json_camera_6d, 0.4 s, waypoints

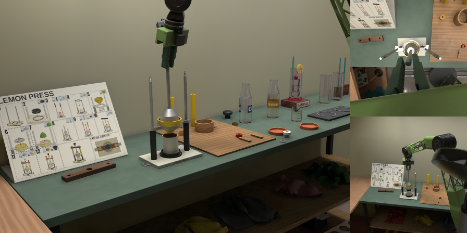R -28 -167 1451, -16 90 41, 65 -21 73, 19. Base. Camera 536, -3 -97 -25
{"arm": {"position": [-0.028, -0.167, 1.451], "rotation": [-0.738, -0.388, 0.552, 0.654, -0.213, 0.726], "gripper": 0.019}, "base": [0.000, 0.000, 0.000]}

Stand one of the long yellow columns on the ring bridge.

{"arm": {"position": [-0.031, -0.249, 1.450], "rotation": [-0.748, -0.381, 0.543, 0.643, -0.215, 0.735], "gripper": 0.039}, "base": [0.000, 0.000, 0.000]}
